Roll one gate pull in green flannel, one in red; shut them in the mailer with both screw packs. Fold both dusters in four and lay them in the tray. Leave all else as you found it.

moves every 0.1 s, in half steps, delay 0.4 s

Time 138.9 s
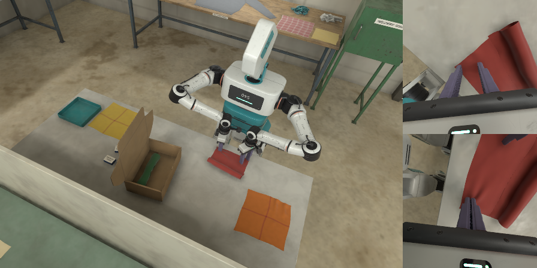C549 R551831509500600500473500404002e483737528 L587832489500600500416500445040e648746448

hold
L500508500500500500492
hold
hold
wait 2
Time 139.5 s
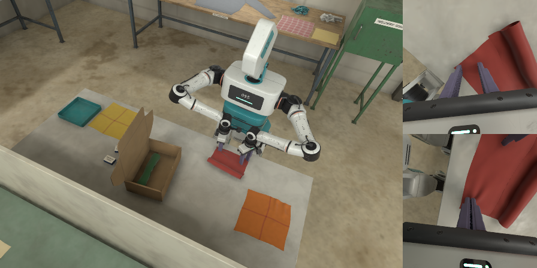C549 R551831509500600500473500404002e483737528 L587833489500600500416500445040e648747448

L500508500500500500492
hold
L501508502500500500492
hold
L503508500500500500492
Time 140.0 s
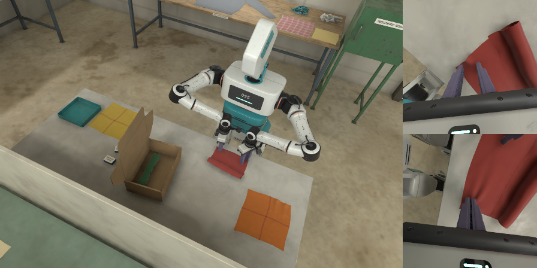C549 R551831509500600500473500404002e483737528 L587833489500600500416500445026e648747448

hold
L503508500502500499496
hold
L503508500499498498497
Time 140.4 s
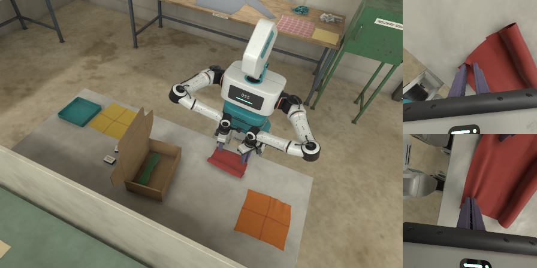C549 R551831509500600500473500404002e483737528 L587833489500600500416500445018e648747448

hold
L504508499502500499497
L504508499502500499500
hold
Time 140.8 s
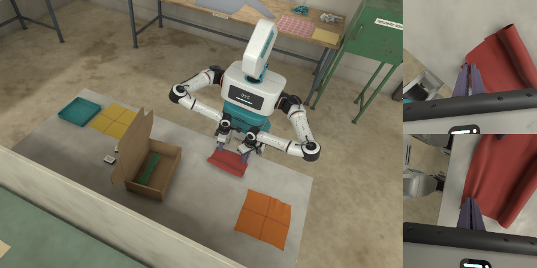C549 R551831509500600499473500404002e483737528 L587833489500600500416500445002e648747448

hold
hold
hold
L502508499
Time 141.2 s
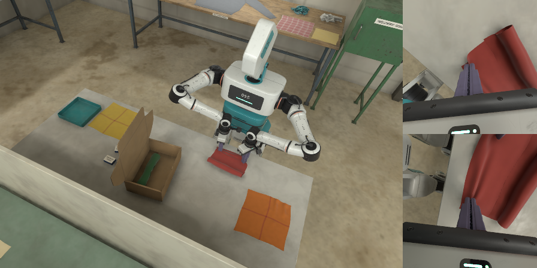C549 R551831509500600499473500404002e483737528 L587833489500600500416500445002e648747448

hold
L500508497
hold
L499508496
hold
L498508497
hold
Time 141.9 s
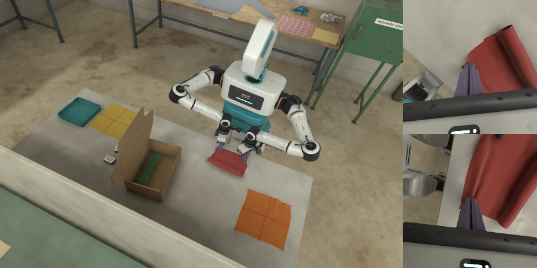C549 R551831509500600499473500404002e483737528 L587833489500600500416500445002e648747448

L498508497
hold
L499508496
hold
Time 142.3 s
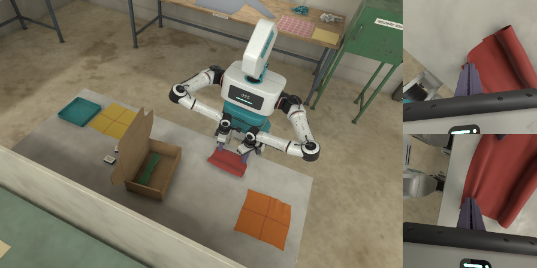C549 R551831509500600499473500404002e483737528 L586833488500600500416500445002e647747448

L500508497
hold
hold
R499496498 L500502497
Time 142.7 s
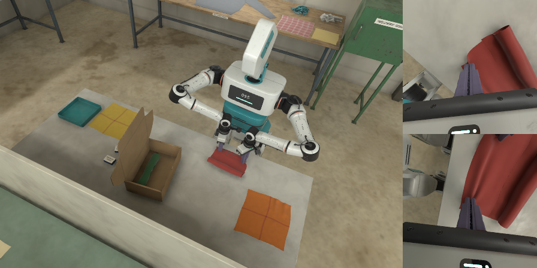C549 R551831509500600500473500404002e483737528 L586833488500600500416500445002e647747448

R498492497 L501494494500498500500
R496484495 L501482492500496500500
R496478495 L501470492e506476498
R495474494 L499466488499496498500
R493472490 L498468487
R493470488 L496468485
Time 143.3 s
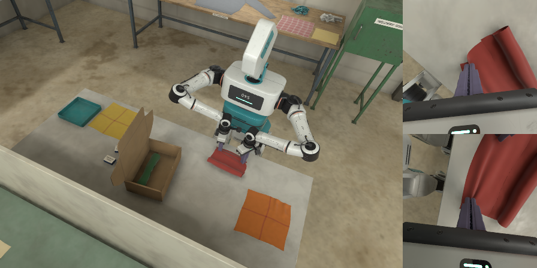C549 R551830508500600500473500404002e483736528 L585832487500600501417500444002e648746448

R491466484 L494468485
R490468483 L492470483
R488468481 L494474482
R487470477 L492474479
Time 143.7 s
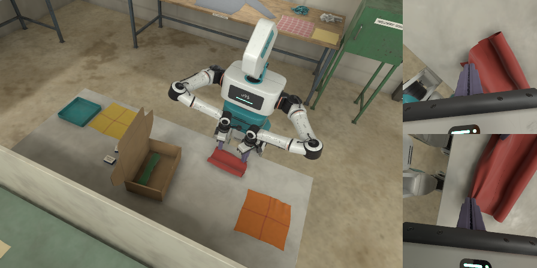C549 R550824506501600499473500404002e482733530 L585825485500600500418500443002e649741448

R486474475 L490476477
R485478474 L491480474
R485480471 L488482471
R484482469 L488484471
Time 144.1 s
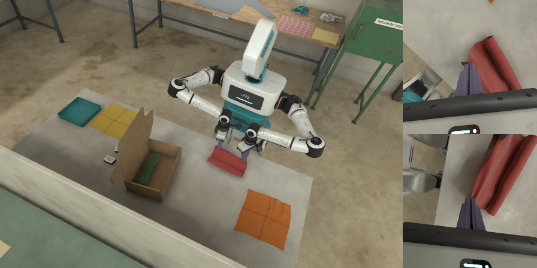C549 R548816502500600499473500404002e481729531 L583818481500600500418500443002e650738449

R483484468 L487486470
R482488466 L487490470
R482492466 L486492468
R482496466 L486498465
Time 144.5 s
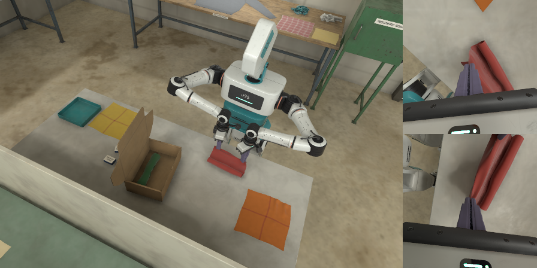C549 R545811496501600500473500404002e481728532 L580814476500600500418500443002e650736449

R482502466 L485502464e494496499
R482506466 L486506465498498501500e493496500
R482510466 L487510470
R483516468e508504491 L488516474
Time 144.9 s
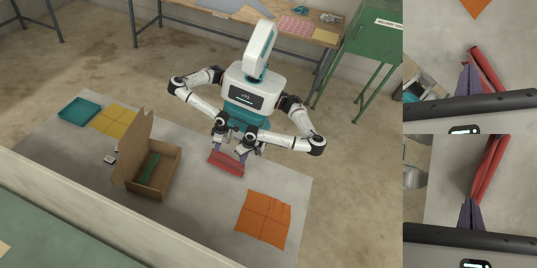C549 R542809490500600500473500404002e481728532 L578811470500600500418500443002e649736449

R484522469 L492522479
R485526474 L493526480
R487530477 L493530480
R489534478 L493534480
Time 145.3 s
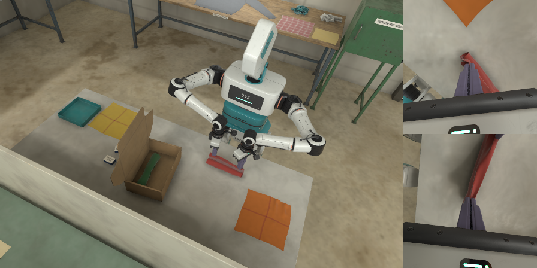C549 R539810482501600500473500404002e482729530 L574812463499600500419500442002e648735449

R490534483 L494534482
R493534488 L495530486
R496534491 L497524490
R495528494 L500516493
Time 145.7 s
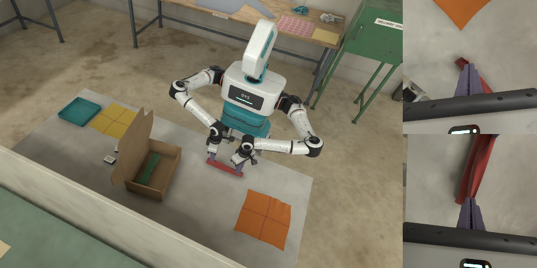C549 R536816476501600500473500404002e484733528 L572818458499600500419500442002e646739448

R496520498 L499510496
R497510500
L502504499
hold
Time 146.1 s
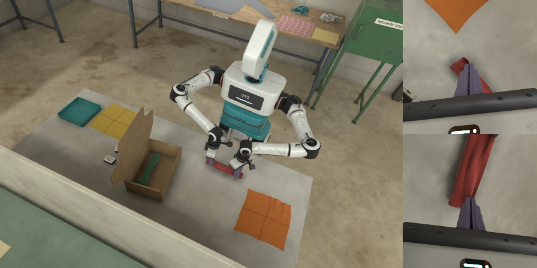C549 R534823474500600500473500404002e484737527 L571824456499600500419500442002e645742448

hold
R499502498501500502528 L502500499499500498528
R496500495 L500500497
R495500494500500500500 L498500494
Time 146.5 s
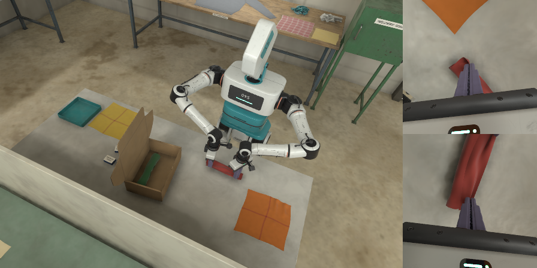C549 R534825473500600500473500404002e484738527 L571825456499600500419499442002e644742448

R494502492 L496500491
R494502489 L493502488
R492502483 L492504483
R492504479 L490504480
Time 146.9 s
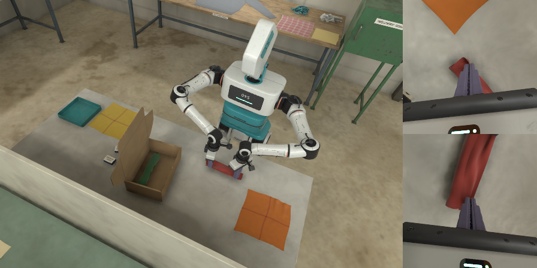C549 R534824473500600500473500404002e485738526 L571825455500600500419500442012e644742448

R489506476 L487506477
R488506474 L487506472
R487504472 L487504472
R487498470 L487496472
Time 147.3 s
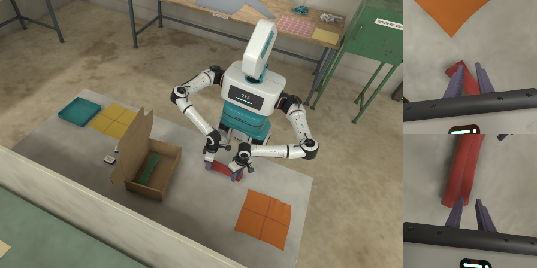C549 R532825470500600500473500404030e485738526 L569825452500600500419500442030e643742448

R488488471 L487488472
R490472477 L489472478
R494460485 L494460485
R501468494 L503464490
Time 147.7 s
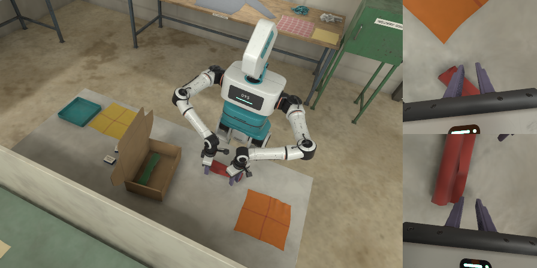C549 R529826464500600500473500404030e487740524 L567826446500600500419500442030e640743448

R507480500500502500500 L515476494
R512484503 L527478492
R518480504500504500500 L534472489
R522478506500504500500 L540466490
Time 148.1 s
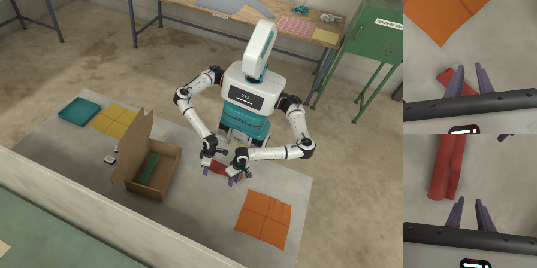C549 R528820460500600500473500404030e489738523 L565819442500600500419500442030e639741448

R523480507500504500500 L544464492e542476506
R523484507500504500500 L547466492
R524486509500504500500 L547468492
R526490508500506500500 L548470494
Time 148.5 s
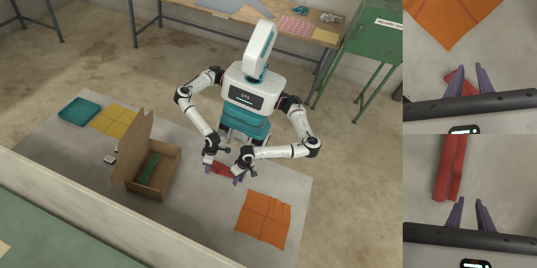C549 R531816460500600500471500404030e490736522 L571814440500600499419499442030e644739448

R526494508 L548472494
R527498509500504500500e511488494 L549474495
R527500509500506500500 L550474497
R527502509500506500500 L550474500
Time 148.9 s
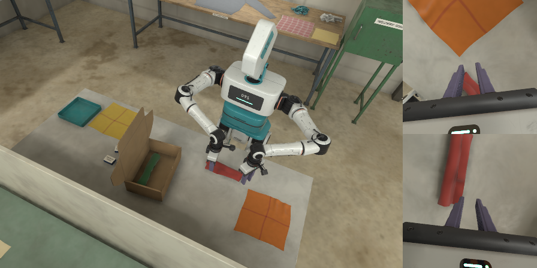C549 R537812462500600500467500406030e492733522 L582806438500600499419499442030e657734450

R527502512500504500500 L551478501
R528502511500504500500 L554478505
R528504511500506500500 L555478506
R528508511 L554480509
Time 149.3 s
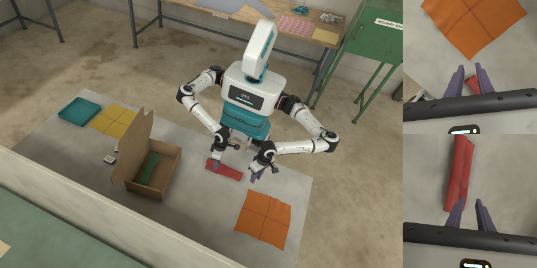C549 R542812464500600500464500407030e493732521 L592800438500600499419499442030e665733453

R528510511500504500500 L554482512
R528510514502506499500 L552484513
R525510513 L548488511
R520510510500502500500 L537490509
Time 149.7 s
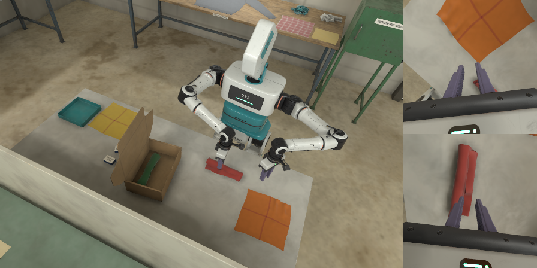C549 R549813467500600500460500408030e496732519 L605795439500600499419499442030e678733458

R515508506500502500500 L526492505
L512496503
L504500502
hold
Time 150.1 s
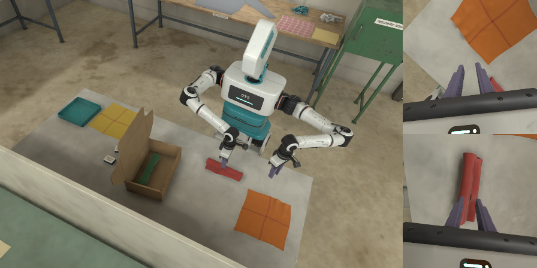C549 R554815470500600500458500409030e499732517 L615792442500600499419499442030e687734464

hold
R502506506500498500510
R503514510500496500500
R503520510500496500500
R503522510
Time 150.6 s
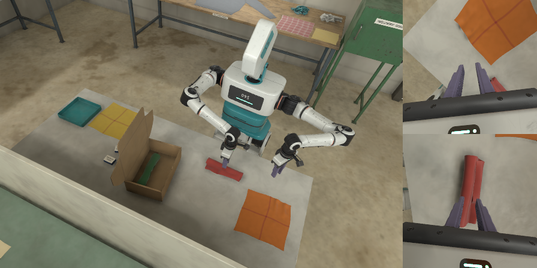C549 R555815470500600500457500410030e499732517 L617792442500600499419499442030e688735465

R502522506
R501522502
R500522500
R500522500
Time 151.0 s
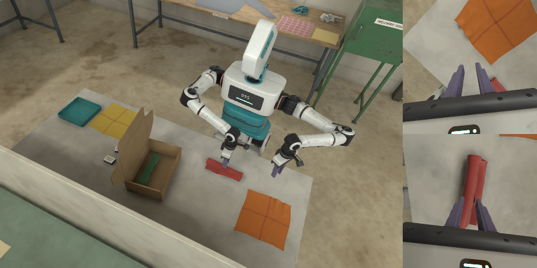C549 R556819472500600500459500409037e498734517 L617792442500600499419500442030e688735465

R500520500
R500520500
R500520500
R499520498
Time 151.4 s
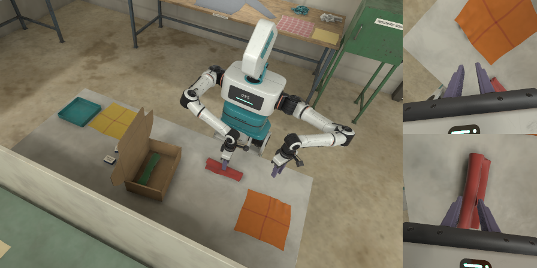C549 R556823472500600500459500409040e499737517 L617792442500600500419500442030e688735465

R498516494
R498512494
R498506497
hold
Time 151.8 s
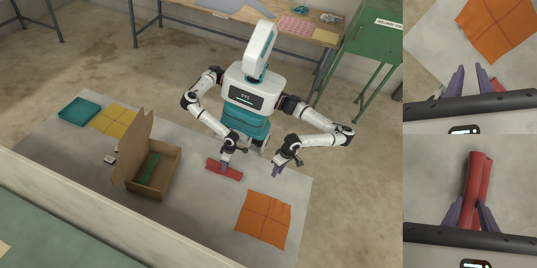C549 R556827472500600500459500409040e499739516 L617792442500600499419500442030e688735465

hold
hold
R500500497500500500492
R499500496
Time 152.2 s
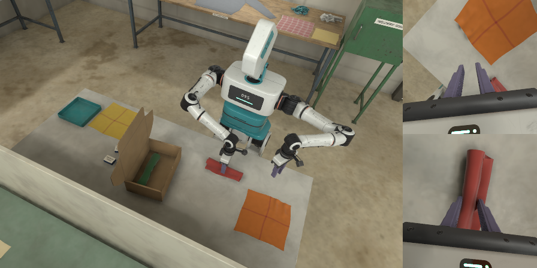C549 R556830471500600500459500409040e499740516 L617792442500600499419500442030e688735465

hold
hold
R500500500500500500492
hold
R500500500500500500492
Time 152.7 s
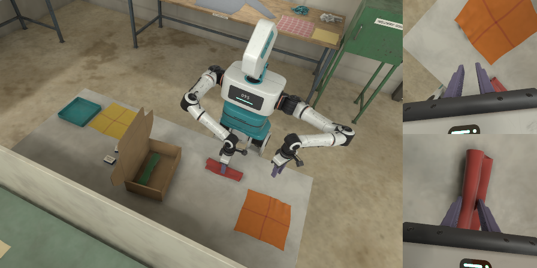C549 R555830471500600501459501409034e499740516 L617792442500600499419500442030e688735465

hold
hold
hold
R500488500500502500492
